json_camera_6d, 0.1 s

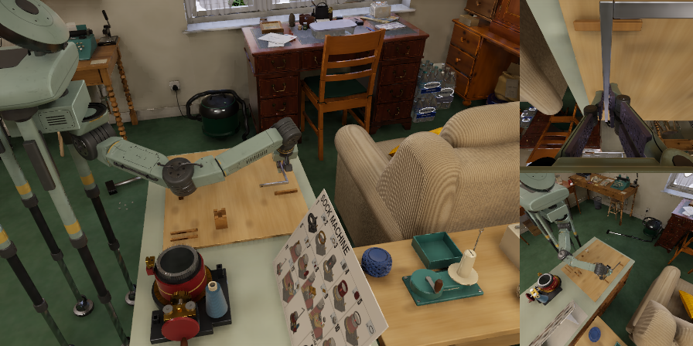R 82 -28 1494, -2 42 91, -99 14 -9, 8. Base. Camera 942, -5 -81 -59
{"arm": {"position": [0.082, -0.028, 1.494], "rotation": [0.160, 0.896, -0.415, -0.987, 0.135, -0.088], "gripper": 0.008}, "base": [0.000, 0.000, 0.000]}

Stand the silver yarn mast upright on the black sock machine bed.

{"arm": {"position": [0.059, -0.020, 1.443], "rotation": [0.158, 0.821, -0.548, -0.987, 0.128, -0.094], "gripper": 0.000}, "base": [0.000, 0.000, 0.000]}
